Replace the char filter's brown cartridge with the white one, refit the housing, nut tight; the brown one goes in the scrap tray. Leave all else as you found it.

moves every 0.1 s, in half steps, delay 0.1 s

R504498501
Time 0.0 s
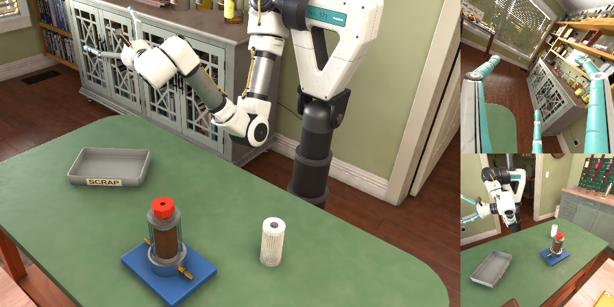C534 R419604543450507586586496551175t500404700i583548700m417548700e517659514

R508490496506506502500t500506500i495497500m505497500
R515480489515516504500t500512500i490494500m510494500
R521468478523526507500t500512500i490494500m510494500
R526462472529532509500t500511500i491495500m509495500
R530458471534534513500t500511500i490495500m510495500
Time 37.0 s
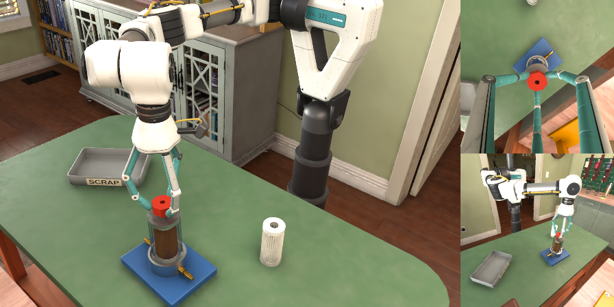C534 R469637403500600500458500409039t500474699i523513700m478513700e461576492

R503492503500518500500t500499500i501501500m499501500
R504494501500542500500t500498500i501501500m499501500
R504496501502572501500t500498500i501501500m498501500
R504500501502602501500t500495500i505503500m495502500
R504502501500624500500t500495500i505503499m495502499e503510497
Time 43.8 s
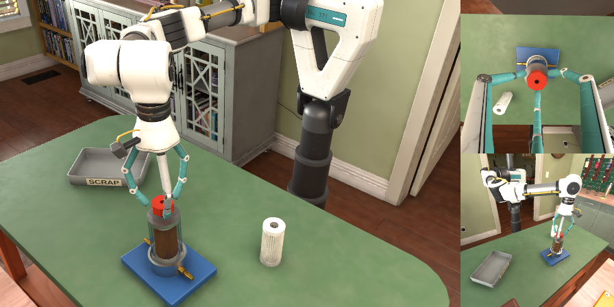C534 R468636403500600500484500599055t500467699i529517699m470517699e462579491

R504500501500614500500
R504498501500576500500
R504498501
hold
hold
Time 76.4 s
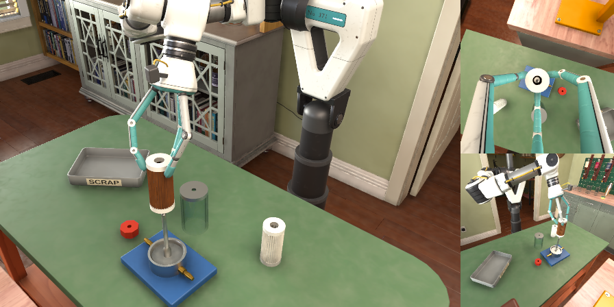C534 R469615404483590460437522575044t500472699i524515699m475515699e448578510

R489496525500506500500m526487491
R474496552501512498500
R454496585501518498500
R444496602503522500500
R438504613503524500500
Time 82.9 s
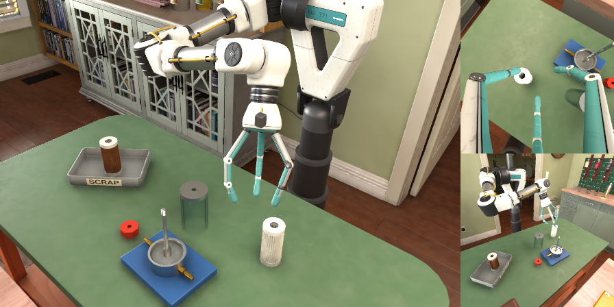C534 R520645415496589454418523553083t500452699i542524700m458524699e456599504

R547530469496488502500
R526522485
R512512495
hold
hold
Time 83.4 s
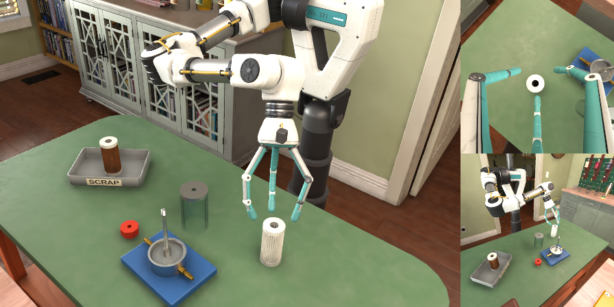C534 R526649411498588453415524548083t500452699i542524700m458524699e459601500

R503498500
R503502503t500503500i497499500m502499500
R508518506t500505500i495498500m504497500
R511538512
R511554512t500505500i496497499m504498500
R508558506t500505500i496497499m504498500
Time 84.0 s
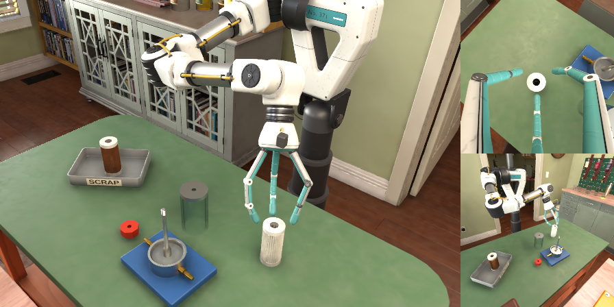C534 R527654412498588452416524548073t500458699i537521700m462521699e459604501

R505554504t500505500i496497500m504498500
R504544501t500505500i496498500m504498500
R503528500t500504500i496498500m504498500
Rt500504500i496498500m504498500
R503502500t500504500i496498500m504497500
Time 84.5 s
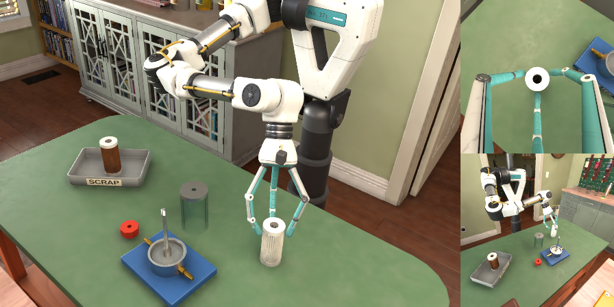C534 R527663413498588452416524548060t500465699i531518699m468519700e460608503

Rt500504500i496498500m504497500
Rt500504500i496498500m504497500
Rt500504500i496498500m505498500
Rt500500501i500500501m501500500
Rt500507499i491495498m509495498
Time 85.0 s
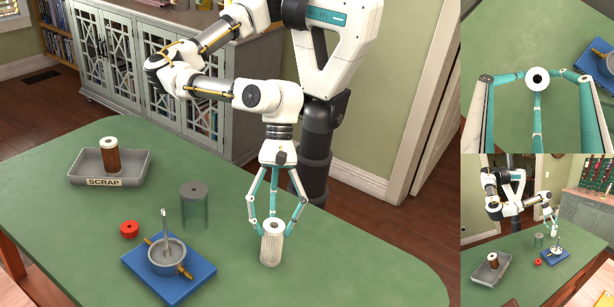C534 R527663413498588452416524548050t500469700i527516700m473516700e460609503

R501496498506500500500t500514496i481489494m518489494
R503492497510498501500t500520494i475485491m525485492
R503478497510498501500m523486492
R504460498t500517495i477484492
R504434501503500500500m523487492
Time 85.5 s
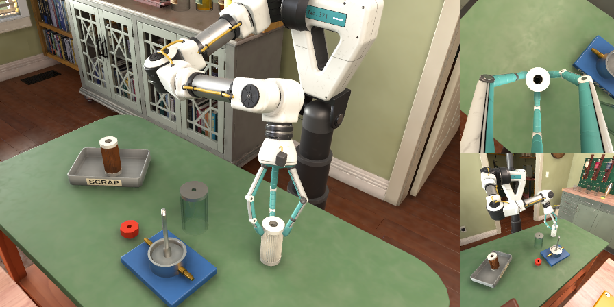C534 R527661413498590457415521548045t500472699i525516699m475514699e461606501

R504410501i477483492
R503390500500502500500
R496380499
R481374497500504500500
R464378493500506500500m522488493
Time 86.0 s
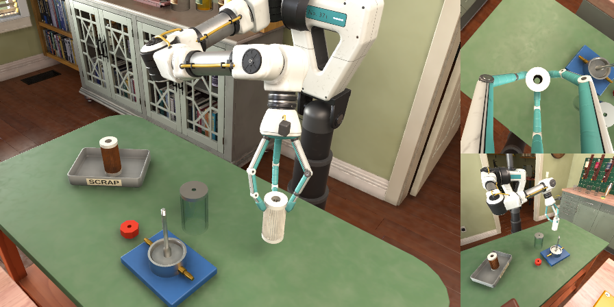C534 R526642413498590457416521549045t500472698i526516699m475514699e460598498

R441390489500512500500
R419406487502516501500
R402426485502518501500
R392440482500520500500e474476530
R386452482500520500500e473484535
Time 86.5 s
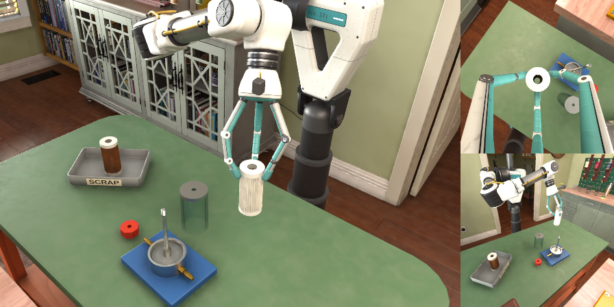C534 R508620410493591458421521558045t500472698i526516699m475514699e455583500

R383456480500522500500e476482532
R381466480500522500500
R383476480499522502500
R389490482499520502500
R401498484499518502500i477482492m523488493
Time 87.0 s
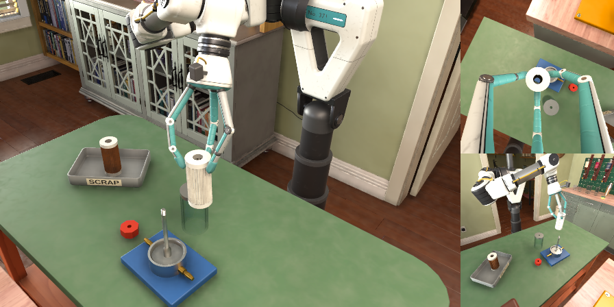C534 R482614406487591460432522570045t500472698i526516699m475514699e450580507

R419504487499514502500
R438504489499512502500
R464502493
Ri476484491m521488493
hold
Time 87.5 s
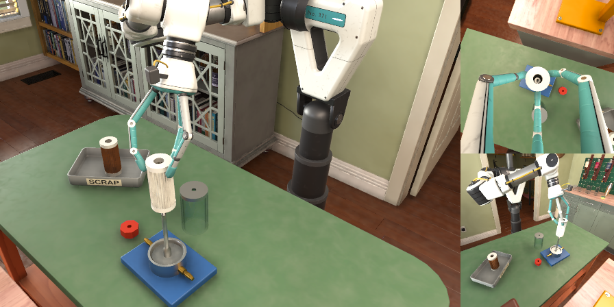C534 R469615404484590460437522575045t500471698i527515699m476515699e449580509

hold
hold
hold
R507508501500500503500
R507522501
R507546501
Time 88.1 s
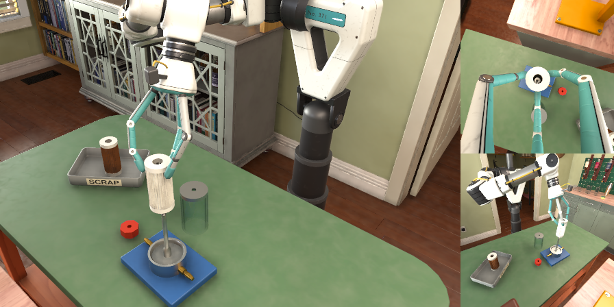C534 R469616403483590460437521575045t500471698i526515699m476515699e449580509

R504564501
R504588501
R504604501
R504604501
R504590501
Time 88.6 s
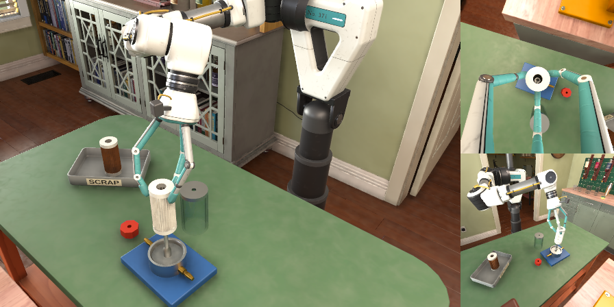C534 R469635403483590460437521575045t500471698i526515699m476515699e448590512

R504566501t501517496i475484491m520487493
R504548501
R504534501
R504530501
R503524500
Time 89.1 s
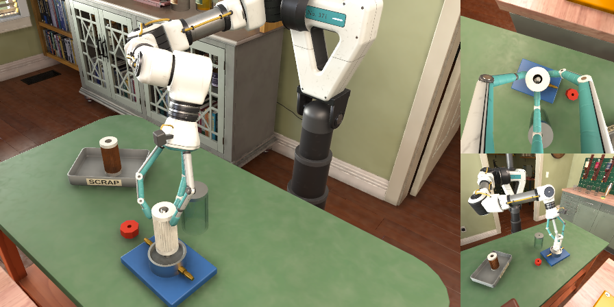C534 R469647404483590460437521575045t500471699i526515699m475514699e449596514

R503520500
R504520501
R504520501
R504516501
R503512500
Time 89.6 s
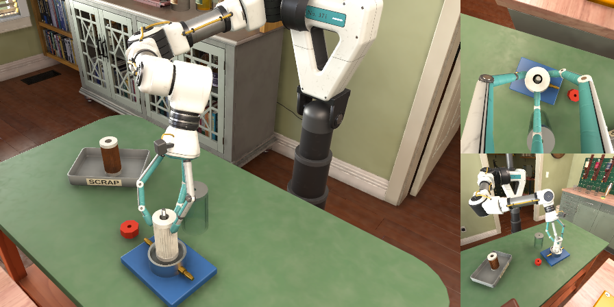C534 R469651404483590460437521575045t500471699i526515699m475514699e449598514

R503508500
R503508500
Rt501517496i476484492m520489494
hold
hold
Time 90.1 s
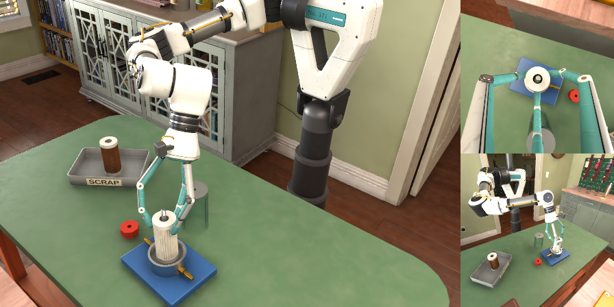C534 R469652404483590460437521575045t500471699i527514699m476514699e449598515

R504512498
R504514498
R503516500
hold
R503514500t501517495i475485491m518488494
Rt501517496m517488495
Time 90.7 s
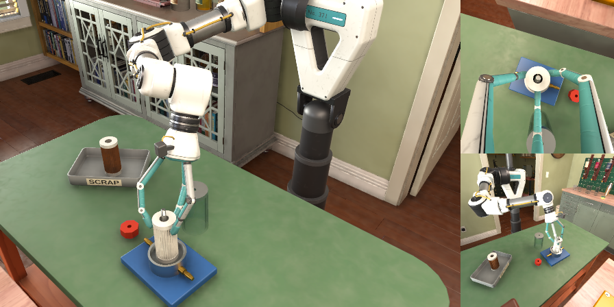C534 R469652404483590459437522575045t500471698i528514699m477514698e449598515

Rt501517496
Rt501513497i480489494m513491496
R504510498t500504499i493496499m504497499
R504506498t500499500i500500501m499500500
R503502500t500499500i501501500m499501500
R504496501t500498500i501501500m498501500
R504490501t500498500i501501500m497501501
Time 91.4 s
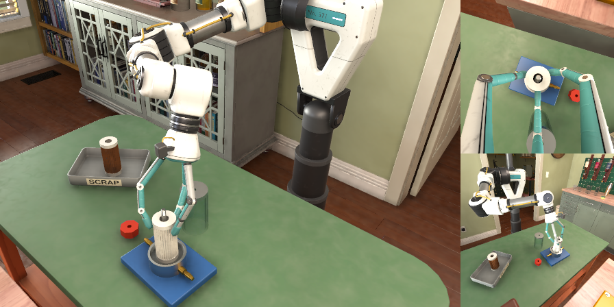C534 R469652404483590460437521575049t500469698i530515699m476515698e449598514

R505482504t500494500i504503500m492504501
R505468504t500488501i509507500m488506501
R505450504t500484501i512509500m485508500
R504426501t500482501i514509500m484509500
R506412505t500486500i512507500m486507500
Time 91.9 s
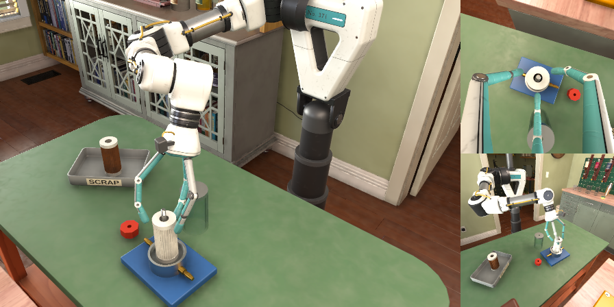C534 R470647404483590460437521575080t500453699i541523699m461523699e448595514

R515422531t500492500e489472509
R526448565499502502500m496502500
R533482594496502502500
R537508608496502502500
R539524612497502500500
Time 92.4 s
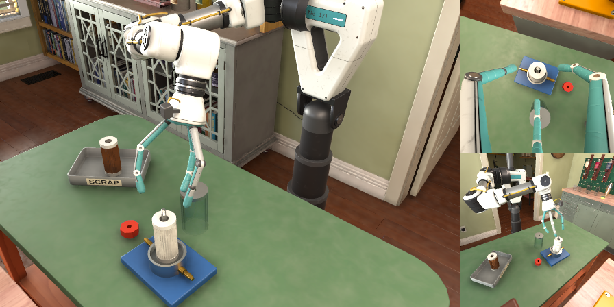C534 R473635415482589459437522575103t500442699i550529699m450529699e444592522

R540530607497502500500
R537534595497502500500
R534538581497500500500
R525542558
R516542537500500500500
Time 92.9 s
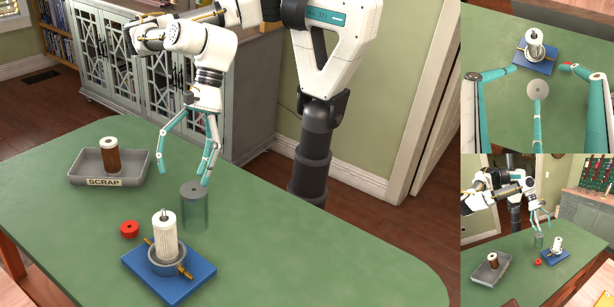C534 R480642435481588456438524575103t500442699i550529699m450529699e441597536

R509530518
hold
hold
hold
R504520498t500503500i497499500m503498500
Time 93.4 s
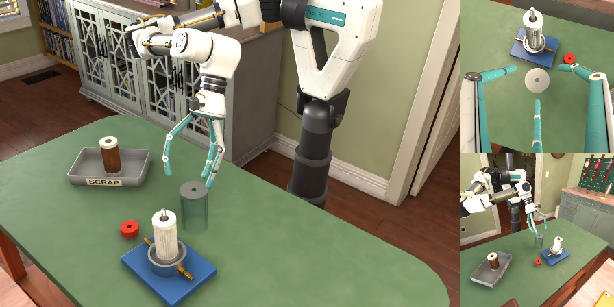C534 R481647439481588456438524575103t500442699i550529699m450529699e441599539

R503542497t500506500i495498500m505497500
R503560497
R501560498t500505500i495497500m505497500
R502552501t500505500i495497500m505497500
R504542501t500505500m505498500
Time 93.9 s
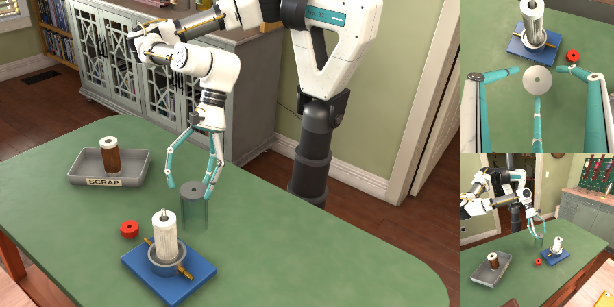C534 R481658438481588456438524575087t500450699i543525699m457525699e442604540

R504526501t500505500i496497500m504498500
Rt500505500i496497500m504498500
Rt500505500i496498500m504497500
Rt500505500i496498500m504497500
Rt500505500i496498500m504497500
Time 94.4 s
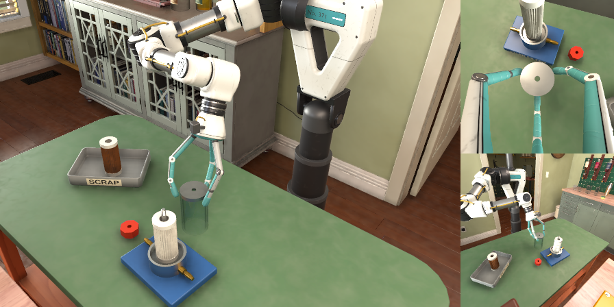C534 R481661439481588456438524575074t500457699i538522699m462522699e442606541

Rt500505500i496498500m504498500
R503498500t500499500i496498500m500501500
Rt500503500i496497500m505498500
R501496498504500498500t500511498i487492498m514492498
R503492497511500496500t500519496i479488495m522487495
R503478497t500520496i477487494m523486494
R504462498t500518496i477486494
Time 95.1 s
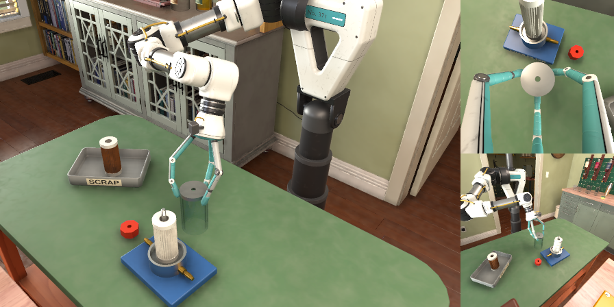C534 R481661438483590460439522576065t500463699i534521699m466520699e443605539

R504438501t500517497i478485494
R504416501m523486494
R503396500
R503382497
R502376494
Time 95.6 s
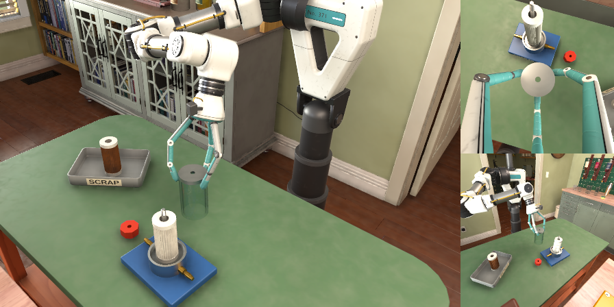C534 R481646438483590461438521576065t500463699i534521699m466520699e441599536

R501374490
R497378476i479484494
R491384461
R482402438
R475420418500498500500
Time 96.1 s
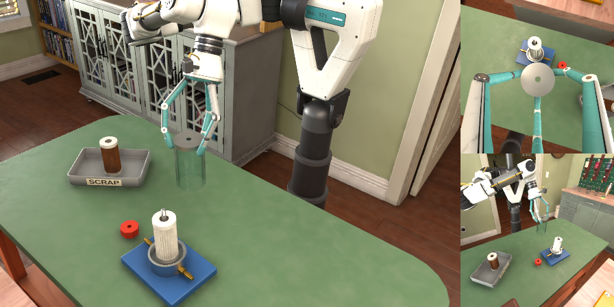C534 R479619432483590461438521576065t500462699i534520699m466520699e441584526

R469446400
R464464394
R466484398
R470496409
R477502425
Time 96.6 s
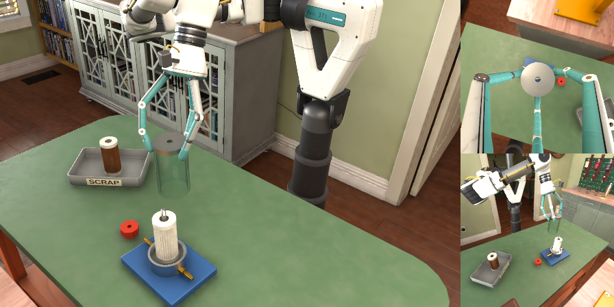C534 R472612411484591461438521576065t500462699i534520699m466520699e446579513

R483504443
R490502465499498502500
hold
R503496497
R504496501497500500500
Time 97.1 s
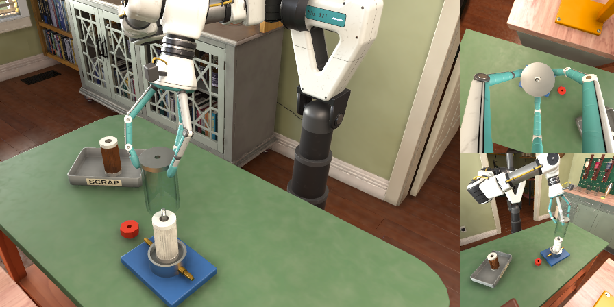C534 R469614403484591461437521575065t500462699i534520699m466520699e449578509

hold
R504496501
R504498501
R506512500
R506534500
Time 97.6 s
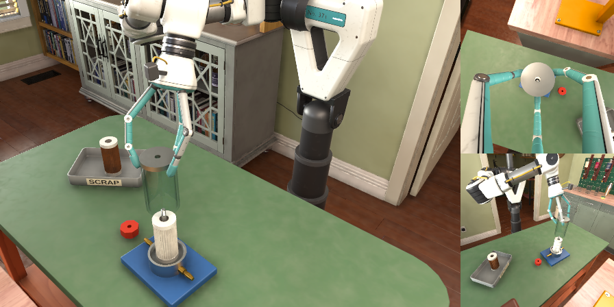C534 R469614403484590460437522575065t500462699i534520699m466520699e448579509

R506564500
R504586501
R504600501
R506604502
R504590501
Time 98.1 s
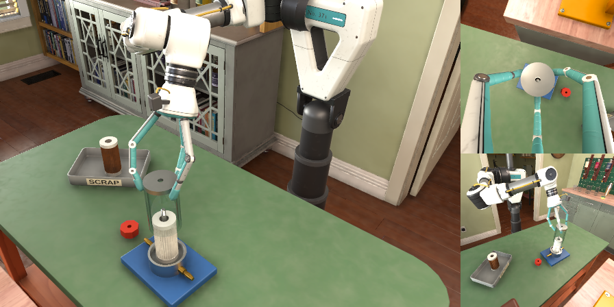C534 R469629403484590460437522575065t500462699i534520699m466520699e448586511

R504572501t500516497i479484494m522485494
R504552501
R504540501
R503528500
R504524501
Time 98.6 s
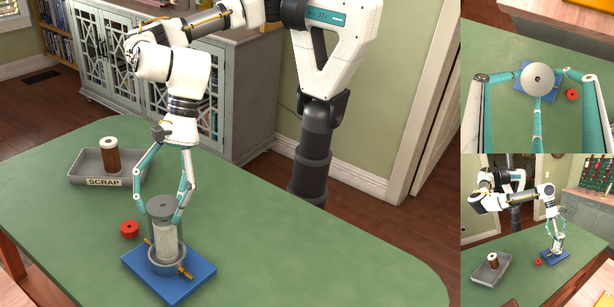C534 R469644403484590460437522575065t500462699i534520699m466520699e448594514

R504520501
R504518501
R503516500
R503514500
R504512501
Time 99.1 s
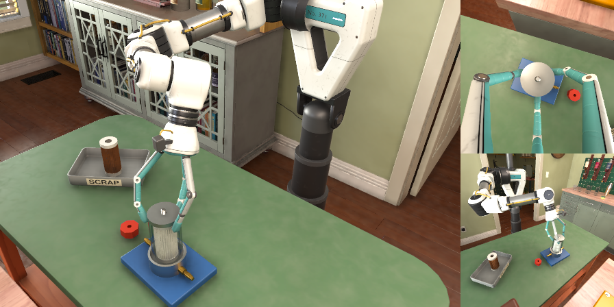C534 R469649403484590460437522575065t500462699i534520699m467520699e449596514

R504508501
hold
hold
Rt500517497m520485494
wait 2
Rt500509499i489493498m510493498
